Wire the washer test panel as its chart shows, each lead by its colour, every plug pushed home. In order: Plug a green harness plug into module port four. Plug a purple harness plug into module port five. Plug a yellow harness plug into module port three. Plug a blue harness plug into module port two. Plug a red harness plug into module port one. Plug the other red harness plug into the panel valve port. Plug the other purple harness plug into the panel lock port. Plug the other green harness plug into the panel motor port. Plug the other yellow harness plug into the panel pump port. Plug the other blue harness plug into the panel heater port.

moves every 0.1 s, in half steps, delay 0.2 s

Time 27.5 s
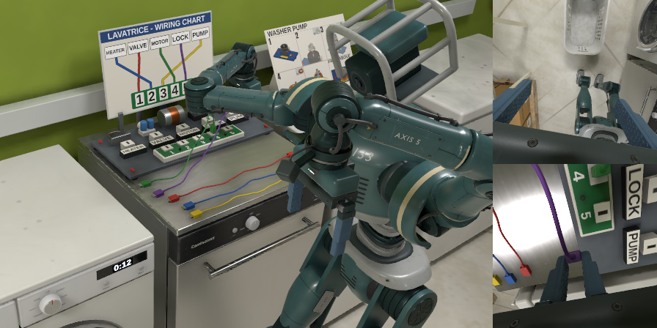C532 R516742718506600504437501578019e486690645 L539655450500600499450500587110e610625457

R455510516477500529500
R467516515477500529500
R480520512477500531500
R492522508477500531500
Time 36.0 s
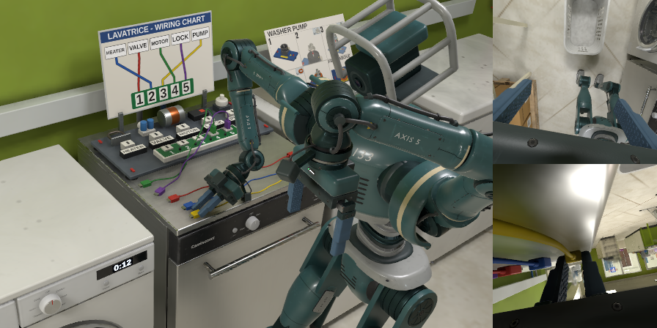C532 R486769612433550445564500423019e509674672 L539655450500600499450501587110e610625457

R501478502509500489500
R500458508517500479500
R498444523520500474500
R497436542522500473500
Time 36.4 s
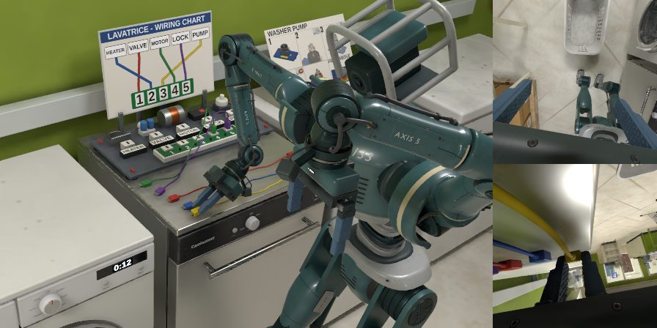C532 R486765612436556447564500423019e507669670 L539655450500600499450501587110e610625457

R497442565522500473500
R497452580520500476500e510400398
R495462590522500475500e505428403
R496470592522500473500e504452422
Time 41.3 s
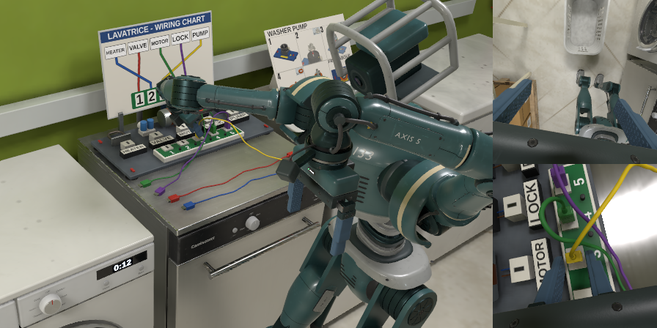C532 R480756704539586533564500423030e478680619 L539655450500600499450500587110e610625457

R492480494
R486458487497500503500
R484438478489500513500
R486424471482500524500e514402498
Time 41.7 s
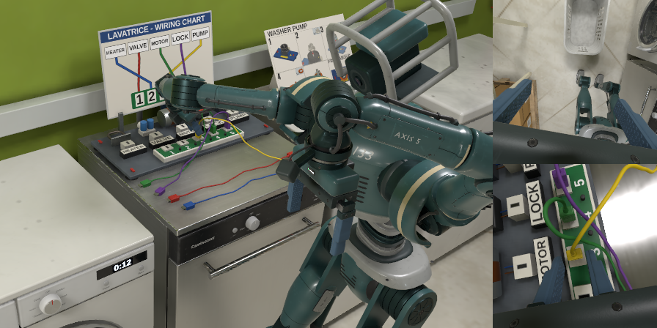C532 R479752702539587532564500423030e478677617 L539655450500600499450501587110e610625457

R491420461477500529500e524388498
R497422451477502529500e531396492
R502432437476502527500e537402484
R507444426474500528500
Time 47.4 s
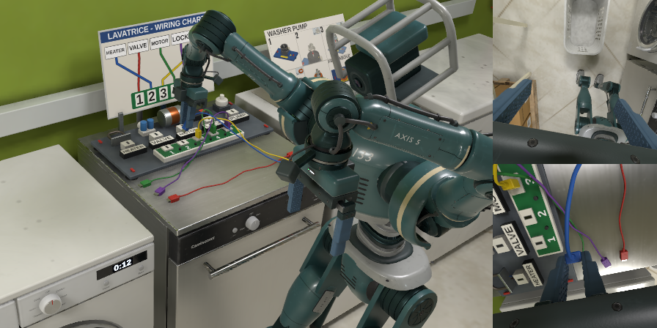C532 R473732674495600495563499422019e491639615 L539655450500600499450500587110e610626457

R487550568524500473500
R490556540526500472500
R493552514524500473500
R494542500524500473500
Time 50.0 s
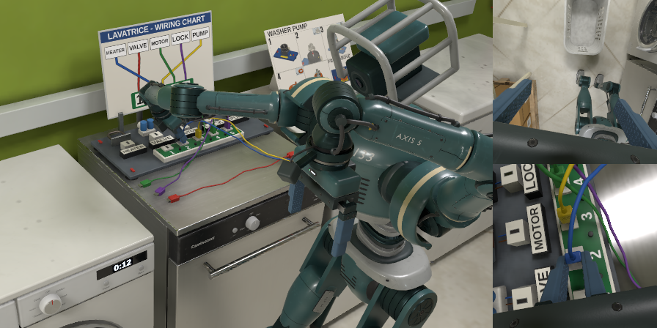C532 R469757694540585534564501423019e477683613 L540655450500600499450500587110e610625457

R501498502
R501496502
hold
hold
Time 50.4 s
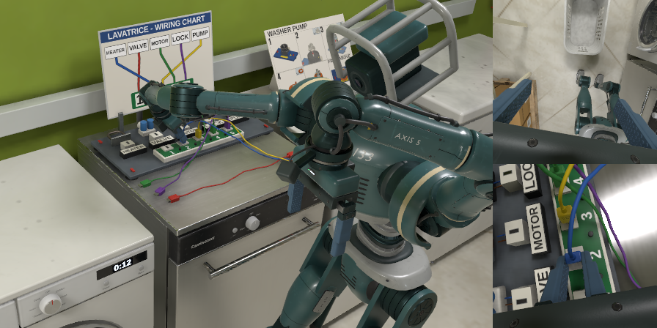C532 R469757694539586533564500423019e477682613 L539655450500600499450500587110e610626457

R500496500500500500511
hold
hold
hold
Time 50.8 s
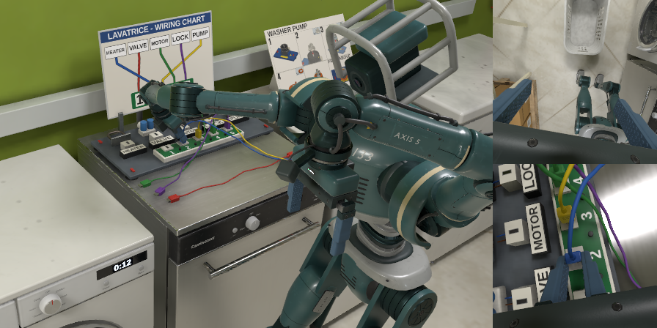C532 R469757694539586532564500423026e477682613 L539655450500600499450501587110e610625457

R497490497
R490472492
R486454485494500508500e502458491
R484440479485500521500e506420500
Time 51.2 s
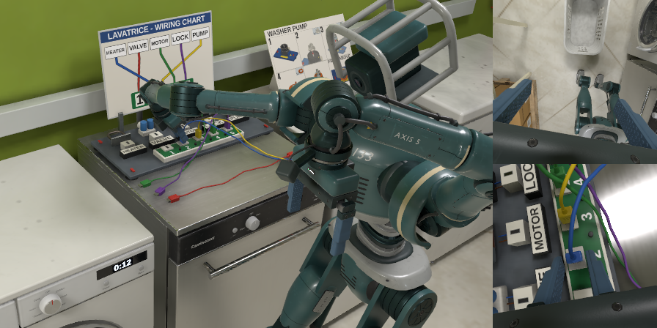C532 R469756694539586533564500423030e477682613 L539655450500600499450501587110e610625457

R487430475478500527500e514400507
R492424469476500527500e521400502
R495426460477502529500e528402497
R501432452477502529500e535406493
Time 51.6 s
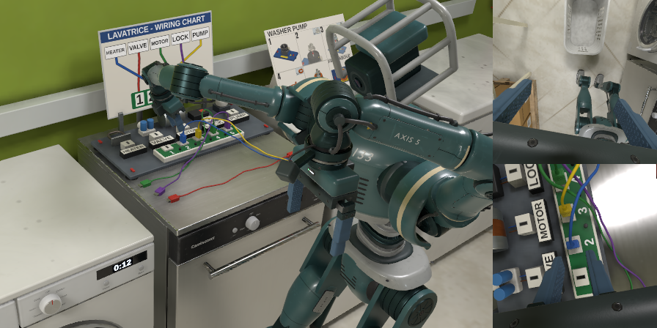C532 R466743690527593524564501423030e479666612 L539655450500600499450501587110e610626457

R509444442477500529500e542410487
R517460431476500527500e547416483
R520478422476500527500e548424485
R524498419477500529500e548434493
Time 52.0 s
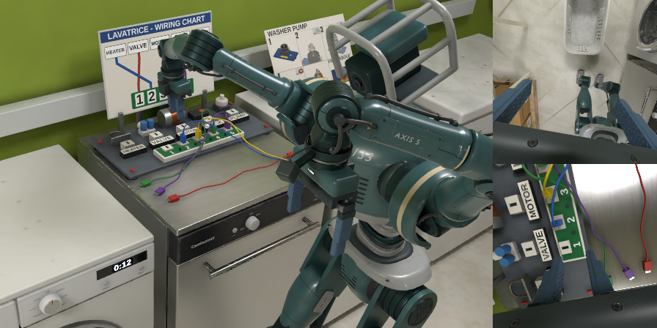C532 R466728679505600507563502422030e487645610 L539655450500600499450501587110e610626457

R525518423477500529500e546444510
R526534427474500528500e540456533
R523544432474500528500e536466555
R520552437476500527500e531478577
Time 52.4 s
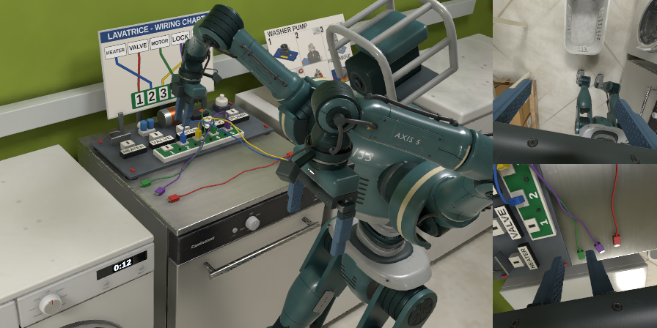C532 R471727662483598489563502422030e497630609 L539655450500600499450500587110e610626457

R520558443476500527500
R517564448476500527500
R514568453477500529500e488552601
R509570458477500529500e477576597
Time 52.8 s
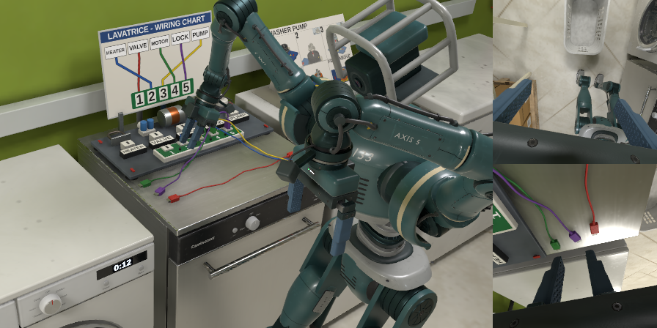C532 R476740646460587470562501422030e505627632 L539655450500600499450500587110e610626457

R502564468477500529500
R498554476477500529500
R495542481477500529500
R492532486477500529500
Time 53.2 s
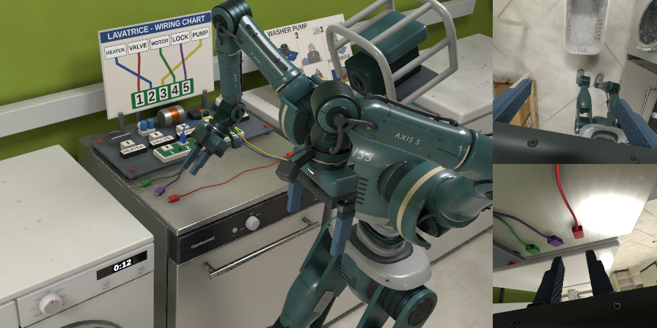C532 R477753638445571457562500421030e502640649 L539655450500600499450500587110e610625457

R493520489483500521500
R497508495492500508500
hold
R500500500500500500500
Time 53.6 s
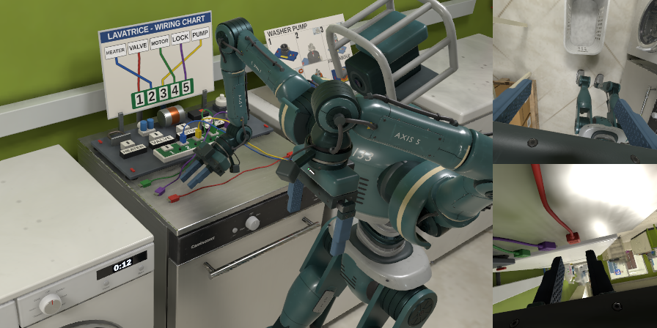C532 R476761635432551447562500421030e505658665 L539655450500600499450500587110e610625457

hold
hold
hold
R487514491500498500500
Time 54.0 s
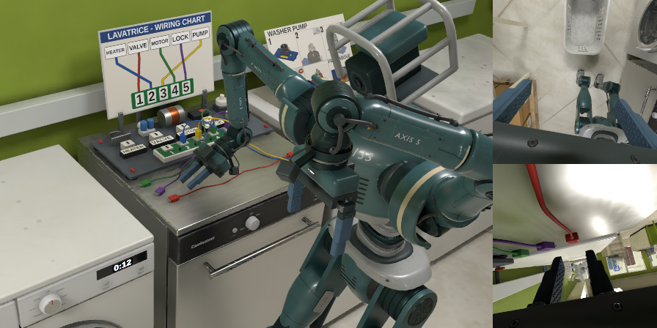C532 R476761635432550446562500421030e505658665 L539655450500600499450500587110e610625457

R474528482
R474530480
R479526483
R484518486
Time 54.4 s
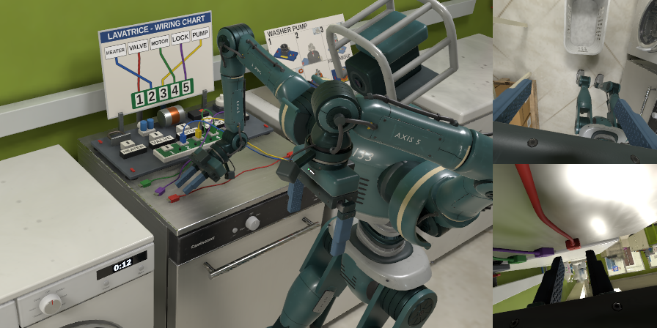C532 R472765632432550446563500422030e506661667 L539655450500600499450500587110e610625457

R489514489
R492510494
R495504497
hold
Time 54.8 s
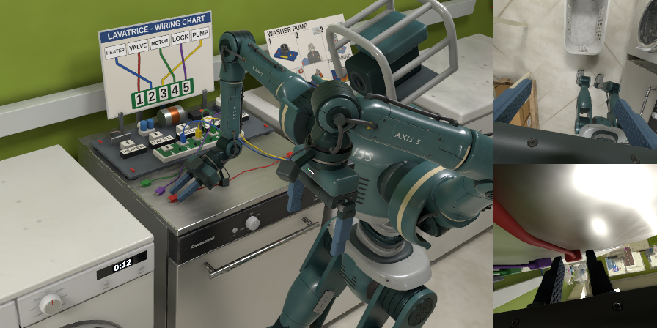C532 R469769629432550446562500422030e507666670 L539655450500600499450500587110e610625457

hold
R500500500500500500470
hold
hold
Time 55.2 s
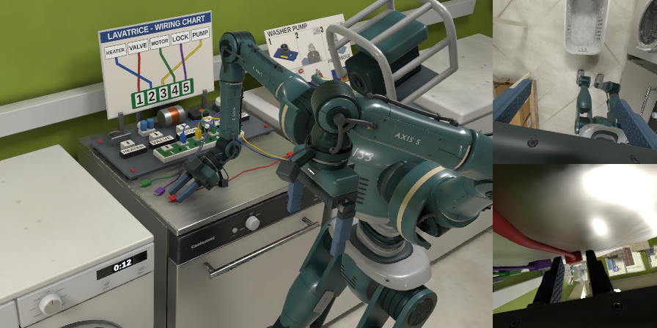C532 R468769629432550446562500422029e507667670 L539655450500600499450500587110e610625457

hold
R500496500501500498500
R500476500509500487500
R498452501518500476500
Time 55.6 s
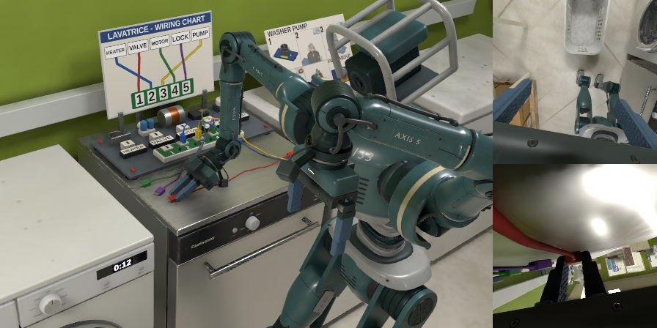C532 R468769629432550446562500422019e507667670 L539655450500600499450500587110e610625457

R497430505524498473500
R497414511523498471500
R494406524523500471500e511370373
R493406535523500471500e513394358
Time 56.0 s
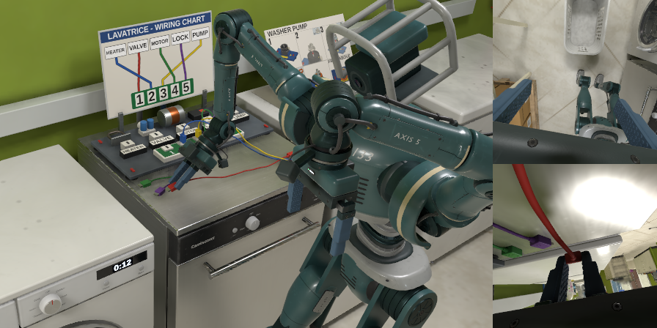C532 R468757630443568454563500422019e504648658 L539655450500600499450501587110e610625457

R491412550523500471500e508428363
R487424566523500471500
R486438578523500471500
R486452587523500471500
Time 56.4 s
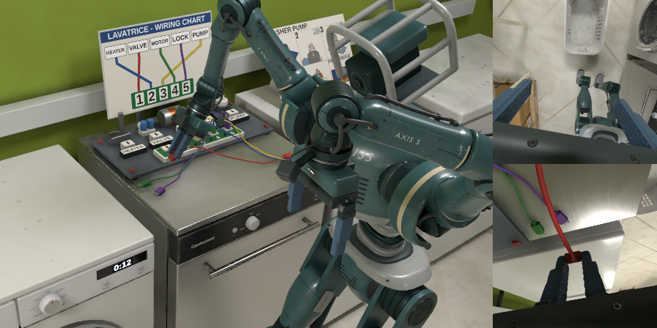C532 R466736640460586468563500422019e506625628 L539655450500600499450501587110e610625457

R483466592523500471500
R484478593521500471500e455546487
R484492595524500473500e454554506
R484506595524500473500e452564515
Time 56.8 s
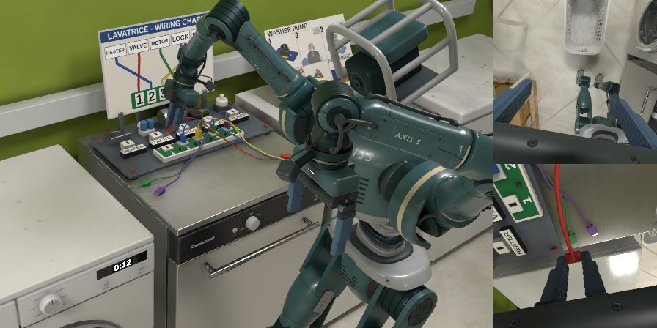C532 R463727659481597484563500422019e499628612 L539655450500600499450500587110e610625457

R483526590524500473500e450576522
R484544579524500473500e452584521
R488562555524500473500e455590508
R492574533525500470500e461594494
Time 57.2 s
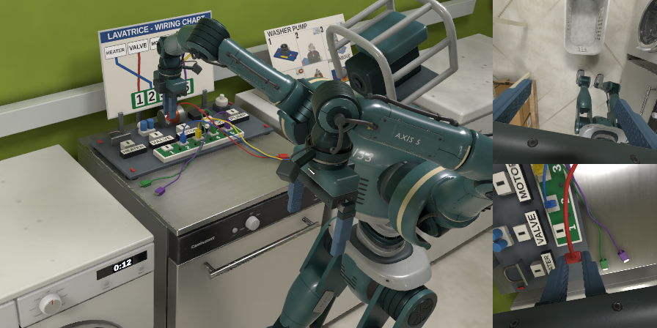C532 R460730679503600502563499422019e489642616 L539655450500600499450500587110e610626457

R493568512524500473500
R494554500524500473500
R495540495523498471500
R495530495522498473500
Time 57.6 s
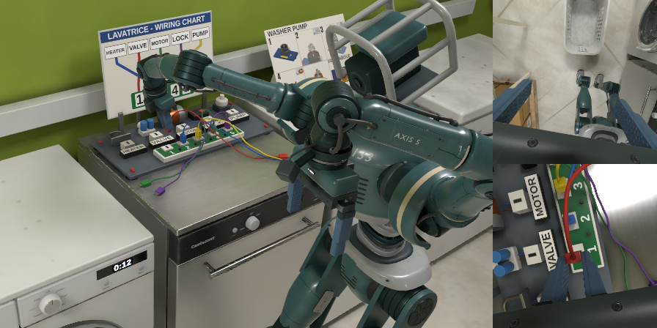C532 R458744686525595519562500422019e480662615 L539655450500600499450500587110e610626457

R495516497512500484500
hold
R502500499500500500500
R502500499
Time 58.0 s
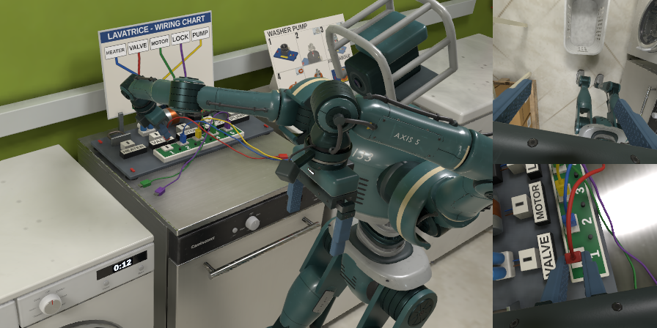C532 R457749685539587531563500422019e478678610 L539655450500600499450500587110e610626457

hold
R500502500
R500510500
R500520500502498499500
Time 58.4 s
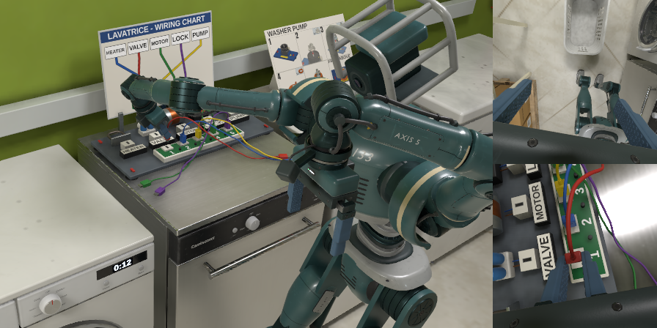C532 R457750685539587531563500422019e478678610 L539655450500600499450500587110e610626457

R500520500
R500516500
R500512500e501498504
R500512500e501498504
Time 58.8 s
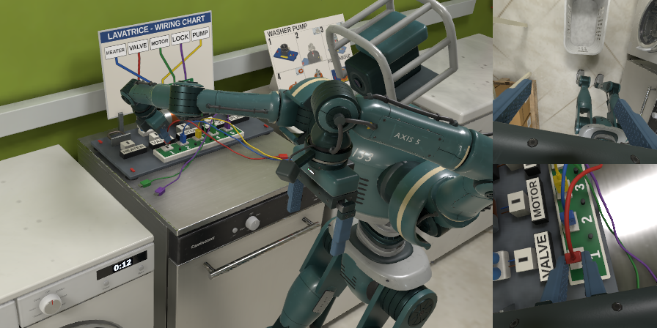C532 R457754685539586532564500423019e477681610 L539655450500600499450500587110e610626457

R500514500
R500518500
R500522500
R500526500
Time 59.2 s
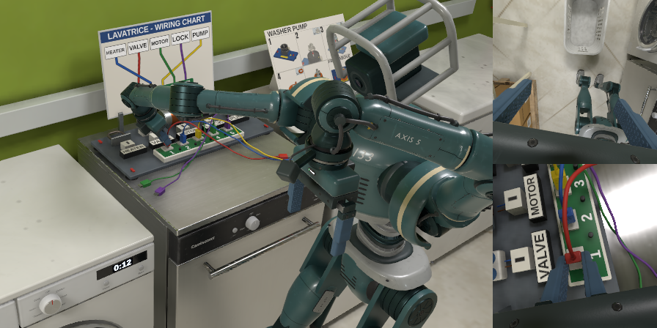C532 R457756685539586533564500423019e477681611 L539655450500600499450500587110e610625457

R500524500
R500516500
R500506500
R500498500
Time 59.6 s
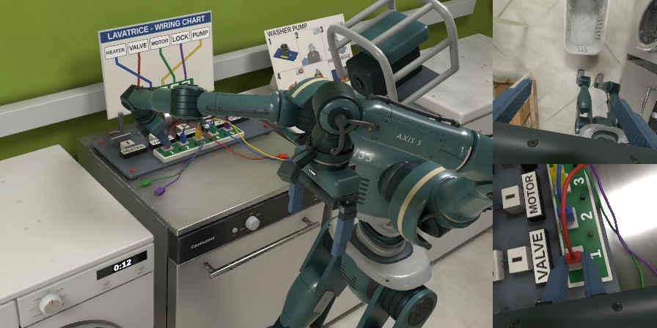C532 R457757685539586533564500423019e477683611 L540655450499600499450500587110e610625457

R500496500
hold
hold
R500496500500500500511
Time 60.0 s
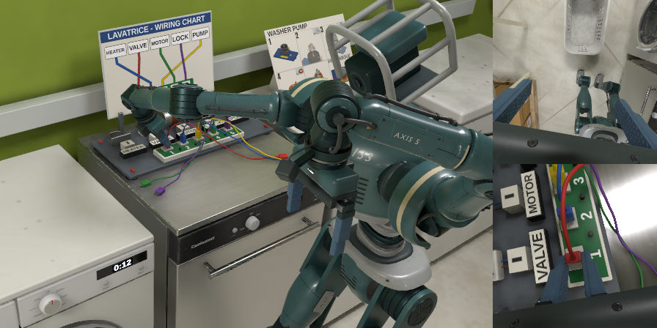C532 R457757685539586532564500423019e477682611 L539655450500600499450501587110e610626457

hold
R500498500
hold
R497488497
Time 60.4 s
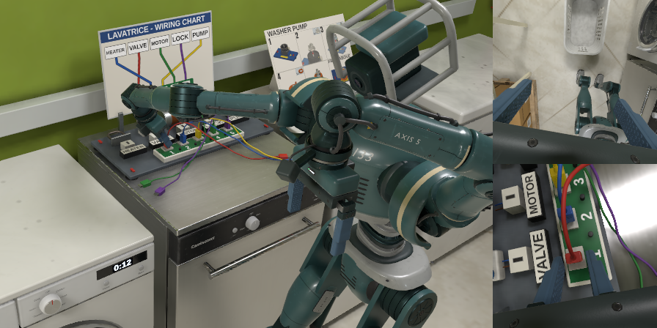C532 R457756685539586532564500423030e477682611 L539655450500600499450500587110e610625457

R489468491
R488444487e503464487
R496424486e505448480
R514414490497494497500e505456472
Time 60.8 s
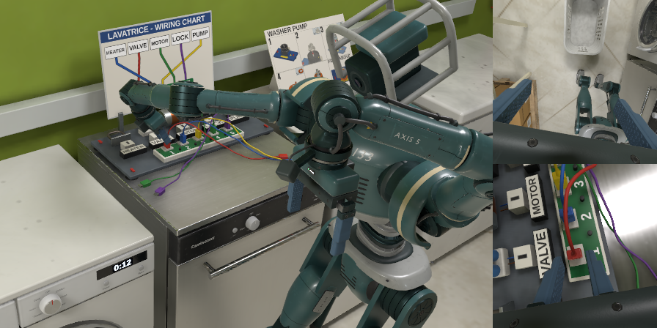C532 R456751684539586532564500423030e477680610 L539655450500600499450501587110e610625457

R532416497493486489500
R552426502487474481500e508464475
R571442508476460471500e507472481
R584456512470452465500e504488484
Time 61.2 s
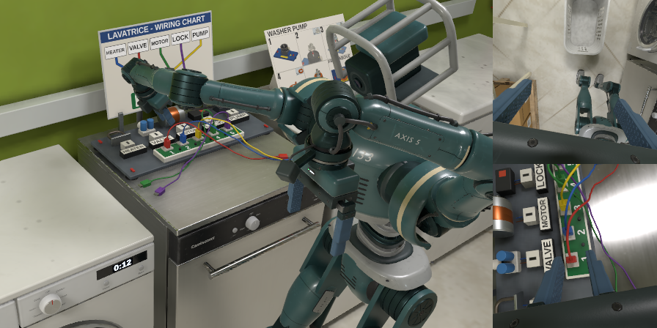C532 R460733682540586532569494428030e479670605 L539655450500600499450501587110e610626457

R589472515467448463500e501500487
R591488515463450464500e500504494
R595498516461450465500e498514499
R596508518461452465500e496520501
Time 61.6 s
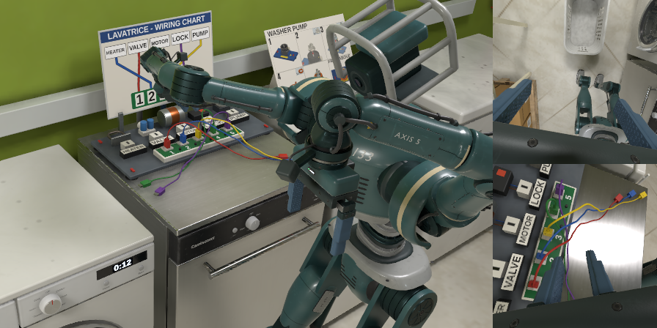C532 R479725685550581529584462463030e480666601 L539655450500600499450501587110e610625457

R592516519461452465500e496518507
R592524517458454466500e495520518
R589530515456456466500e494526522
R587538516454456469500e494534522
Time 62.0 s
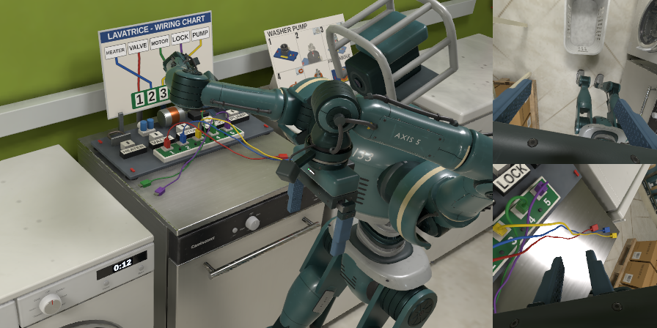C532 R500727688561575526576436509030e479669601 L539655450500600499450500587110e610626457

R583544515452458469500e494534531
R580552513450458470500e495542536
R576556513450460470500e497540536
R572560512450462470500e502550539
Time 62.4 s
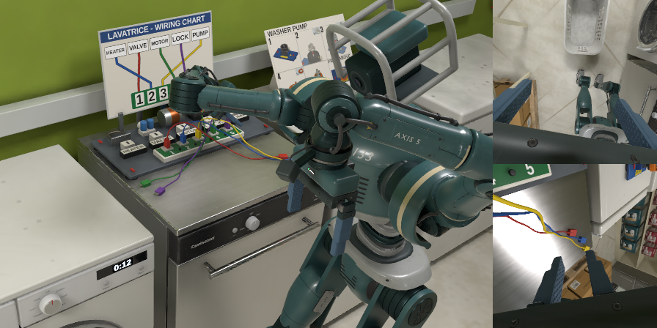C532 R519736692570568522549432555030e478676607 L539655450500600499450500587110e610625457

R565566511447462473500e503564534
R556566510445464473500e506566531
R543558507445466473500e510562528
R533548506444468476500e512568515
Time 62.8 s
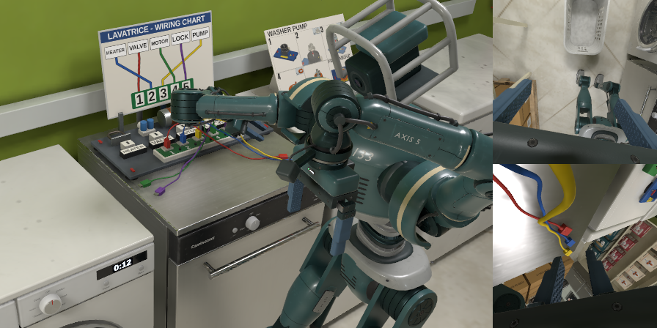C532 R535750694578560518514454588030e478687615 L539655450500600499450500587110e610625457

R526536503444470476500e517570508
R517524502455476481500e515554500
R507510502479488491500
hold
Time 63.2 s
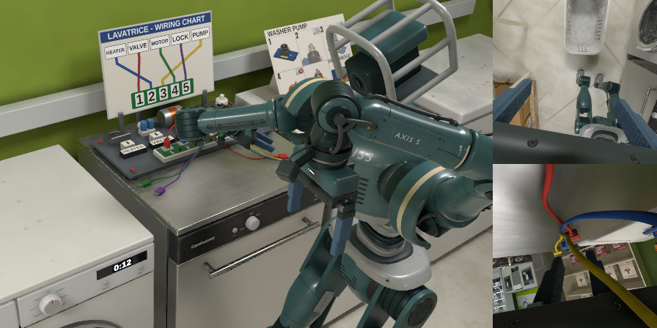C532 R542761695585550514485498599030e481705619 L539655450500600499450501587110e610625457

hold
hold
R516514504
R531528508
R533530508501498502500
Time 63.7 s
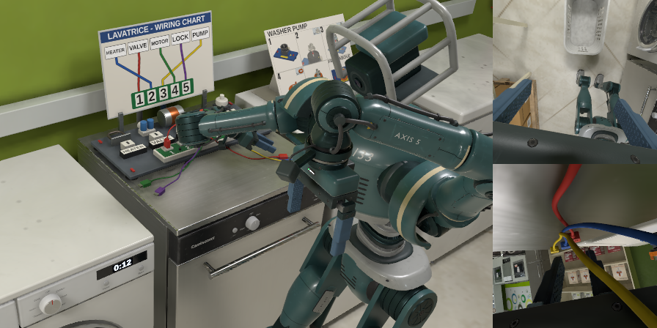C532 R543761696585550514483500599030e482706620 L539655450500600499450500587110e610626457

R526526505
R521518502500500500500
R515514502
R509510502
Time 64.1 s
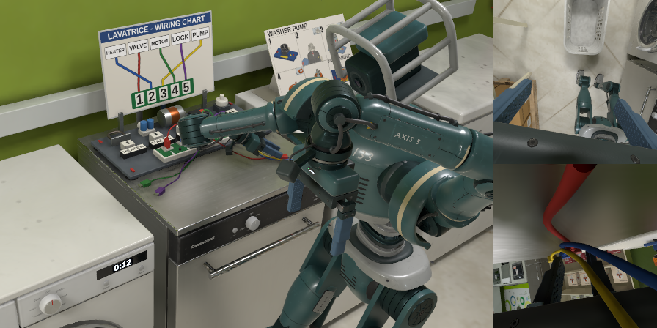C532 R549767697585550515483500598030e483709623 L539655450500600499450500587110e610626457

R504506501
R502504501
hold
hold
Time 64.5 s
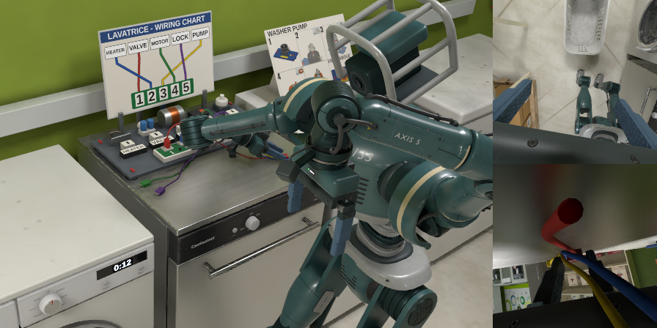C532 R551769697585550515483500599030e484711624 L539655450500600499450500587110e610626457

R500504500500500500470
hold
hold
hold
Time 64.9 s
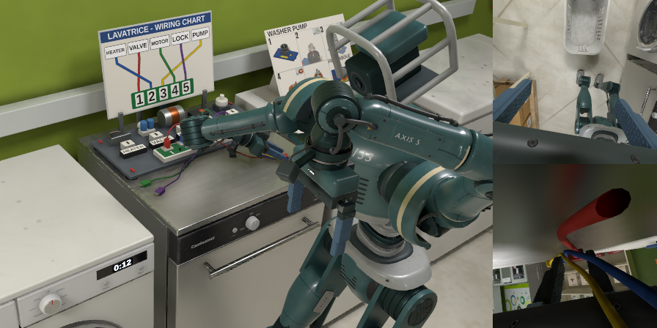C532 R551769697585550514483500599025e484711624 L539655450500600499450500587110e610626457

hold
hold
R498500501499498504500
R498482501495496512500
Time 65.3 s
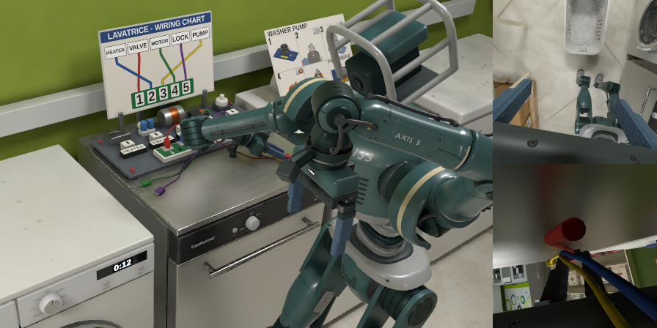C532 R551769697586550515483500599019e484711624 L539655450500600499450500587110e610626457

R496456499491494521500
R491432498488494524500
R483420498488494524500
R467416501490494523500e488392503
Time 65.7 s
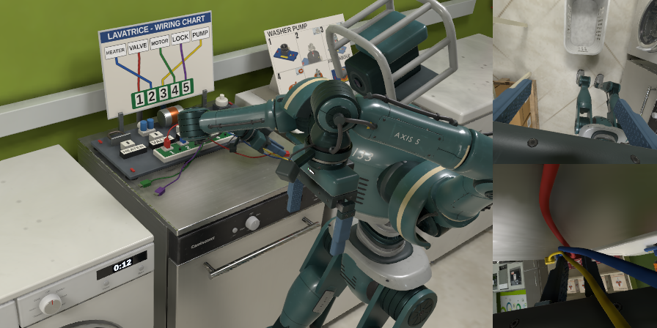C532 R551764698580558515480502598019e482703625 L539655450500600499450501587110e610626457

R449418501490494523500e497404497
R433424504488494524500
R422436504488492524500
R414448505488492524500
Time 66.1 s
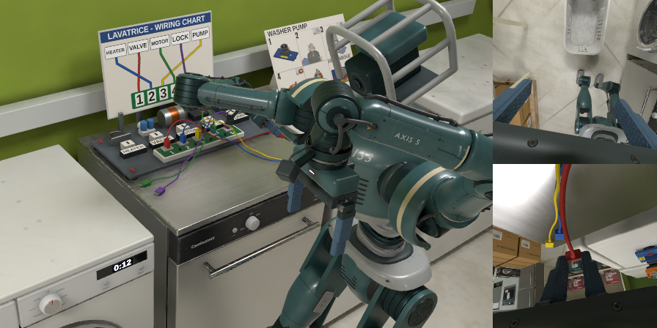C532 R544746698567573513475506597019e479679626 L539655450500600499450501587110e610626458

R410458506488494524500
R408466506488494524500
R406470505488494526500
R406476505490494525500
